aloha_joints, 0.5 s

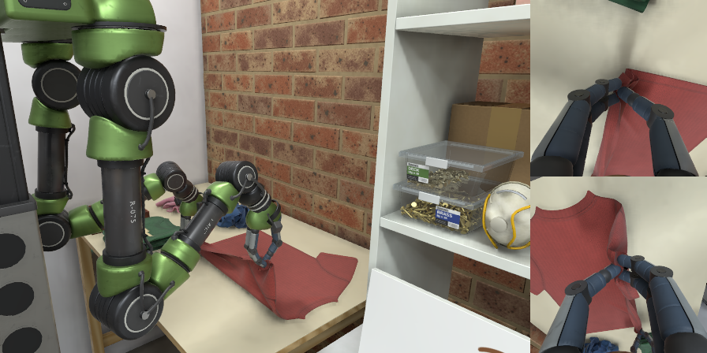R joints -11 -12 139 -13 -89 -163, 400 -183 122, -1 0 -100, -99 17 1, 0, tips 0 -5 145, 12 7 146, -12 5 146. L joints -13 -17 130 -13 -75 -161, 401 169 52, 0 0 -100, 99 12 0, 0, tips 0 7 145, 12 -4 147, -12 -4 147. Torso joints 603. Base. Camera -162 -878 587, 61 75 -27, 77 -63 0
[-0.233, -0.294, 2.270, -0.226, -1.313, -2.809, 0.00, 0.000, 0.007, 0.145, 0.012, -0.004, 0.147, -0.012, -0.004, 0.147, -0.195, -0.209, 2.425, -0.231, -1.558, -2.853, 0.00, 0.000, -0.005, 0.145, 0.012, 0.007, 0.146, -0.012, 0.005, 0.146, 0.603, 0.000, 0.000, 0.000]

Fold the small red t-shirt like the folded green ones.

[-0.233, -0.258, 2.234, -0.240, -1.316, -2.798, 0.00, 0.000, -0.024, 0.124, 0.012, 0.021, 0.132, -0.012, 0.021, 0.132, -0.170, -0.112, 2.284, -0.223, -1.506, -2.858, 0.00, 0.000, 0.025, 0.124, 0.012, -0.018, 0.133, -0.012, -0.020, 0.132, 0.603, 0.000, 0.000, 0.000]
